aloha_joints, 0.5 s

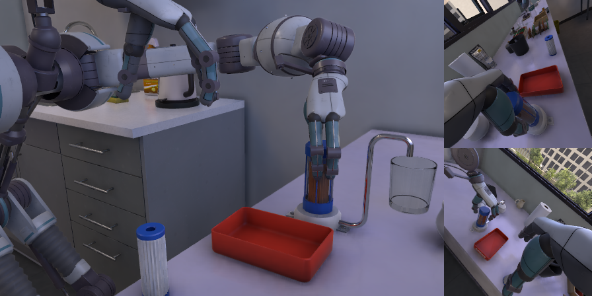R joints 19 127 27 122 99 -55 53, 629 -290 291, 0 0 -100, 100 0 0, 119, tips 21 -14 152, 30 130 154, 6 130 155. L joints 124 23 -88 75 111 -61 -30, 837 -76 127, 1 -1 -100, -22 98 -1, 66, tips 22 -15 153, 29 -101 155, 6 -101 154. Torso joints 409. Camera 906 -807 367, -33 90 -28, 94 34 -2
[2.172, 0.403, -1.542, 1.303, 1.930, -1.065, -0.518, 0.55, 0.022, -0.015, 0.153, 0.029, -0.101, 0.155, 0.006, -0.101, 0.154, 0.327, 2.222, 0.469, 2.133, 1.719, -0.963, 0.926, 1.00, 0.021, -0.014, 0.152, 0.030, 0.130, 0.154, 0.006, 0.130, 0.155, 0.409]

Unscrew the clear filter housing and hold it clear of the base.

[2.122, 0.336, -1.458, 1.157, 2.037, -1.250, -0.859, 0.41, 0.022, -0.023, 0.153, 0.030, -0.091, 0.155, 0.006, -0.091, 0.154, 0.326, 2.222, 0.469, 2.133, 1.720, -0.962, 0.926, 1.00, 0.021, -0.014, 0.152, 0.030, 0.130, 0.154, 0.006, 0.130, 0.155, 0.409]
